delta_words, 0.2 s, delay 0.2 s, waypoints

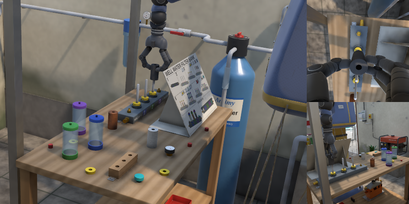R 56 624 2130, 1 100 -1, 91 -1 -40, 30, tips 0 -27 158, 15 26 160, -15 25 160. Base. Camera 798, 3 35 94, 100 -8 0

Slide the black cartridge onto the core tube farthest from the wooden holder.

R left 1 down 51 away 1 tipaway 0 close 14t500507498i500493497m500494497 B500500500
